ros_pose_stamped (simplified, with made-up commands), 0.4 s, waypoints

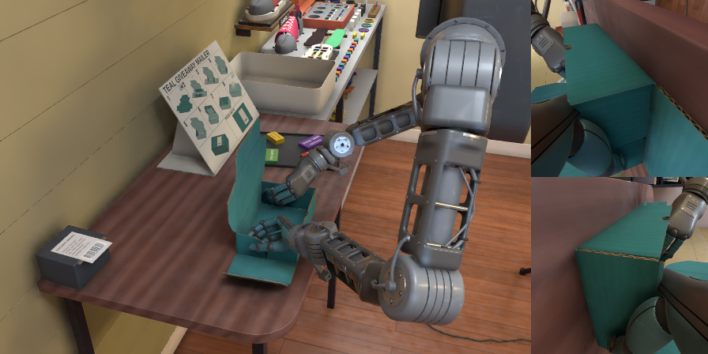R 447 -114 872, 82 -2 -57, -3 100 -8, 9, tips 14 33 124, 21 58 125, 4 56 125, -13 54 122. L 427 105 876, 88 15 -45, -14 99 5, 0, tips 11 -40 124, 19 -52 125, 4 -53 124, -13 -52 122. Base. Camera 71 1099 1741, 26 -80 -54, -95 -30 -2
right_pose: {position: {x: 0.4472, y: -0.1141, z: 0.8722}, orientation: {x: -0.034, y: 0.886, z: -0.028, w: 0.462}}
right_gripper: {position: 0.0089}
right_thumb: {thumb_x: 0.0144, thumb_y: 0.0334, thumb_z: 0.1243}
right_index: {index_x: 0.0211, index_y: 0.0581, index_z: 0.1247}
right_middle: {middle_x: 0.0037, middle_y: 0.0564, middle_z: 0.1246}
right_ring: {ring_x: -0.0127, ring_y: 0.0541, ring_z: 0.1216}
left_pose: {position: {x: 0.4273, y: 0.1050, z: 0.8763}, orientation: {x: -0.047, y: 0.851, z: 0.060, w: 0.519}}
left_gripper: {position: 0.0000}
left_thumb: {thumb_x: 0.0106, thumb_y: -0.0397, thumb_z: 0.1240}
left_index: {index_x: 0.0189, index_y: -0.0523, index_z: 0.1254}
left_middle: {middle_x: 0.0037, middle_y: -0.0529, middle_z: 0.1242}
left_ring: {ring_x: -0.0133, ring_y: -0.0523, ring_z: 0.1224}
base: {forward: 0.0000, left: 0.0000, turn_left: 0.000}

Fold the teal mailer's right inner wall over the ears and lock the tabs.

right_pose: {position: {x: 0.4421, y: -0.1162, z: 0.8550}, orientation: {x: -0.044, y: 0.874, z: -0.023, w: 0.483}}
right_gripper: {position: 0.0000}
right_thumb: {thumb_x: 0.0151, thumb_y: 0.0385, thumb_z: 0.1228}
right_index: {index_x: 0.0211, index_y: 0.0576, index_z: 0.1248}
right_middle: {middle_x: 0.0039, middle_y: 0.0557, middle_z: 0.1246}
right_ring: {ring_x: -0.0126, ring_y: 0.0534, ring_z: 0.1209}
left_pose: {position: {x: 0.4258, y: 0.1070, z: 0.8723}, orientation: {x: -0.047, y: 0.850, z: 0.061, w: 0.522}}
left_thumb: {thumb_x: 0.0149, thumb_y: -0.0628, thumb_z: 0.1140}
left_index: {index_x: 0.0201, index_y: -0.0392, index_z: 0.1203}
left_middle: {middle_x: 0.0043, middle_y: -0.0475, middle_z: 0.1216}
left_ring: {ring_x: -0.0121, ring_y: -0.0463, ring_z: 0.1195}
base: {forward: 0.0000, left: -0.0001, turn_left: 0.000}
